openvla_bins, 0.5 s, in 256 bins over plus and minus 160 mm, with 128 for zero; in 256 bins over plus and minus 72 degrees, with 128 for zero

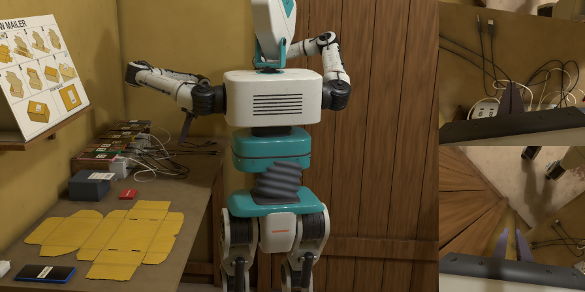R 157 -143 2232, -8 89 45, -85 18 -50, 20. L -161 -29 2104, -33 91 25, 12 31 -94, 1. Base. Camera 703, -2 -95 -31

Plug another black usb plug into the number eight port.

128 128 128 128 128 128 39 135 184 111 128 114 124 0 128 128 128
